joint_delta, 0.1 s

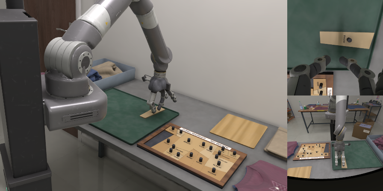R joints -32 52 -9 96 4 38 -15, 585 244 66, 2 0 -100, 93 35 2, 22, tips 0 -24 176, 30 125 156, 0 21 178, -30 125 157. Torso joints 857. Base. Camera -195 -849 713, 49 77 -40, 86 -51 8

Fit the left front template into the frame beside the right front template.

R474532496437495530511501t500500500i500501500m500500500r500500500 B500500500
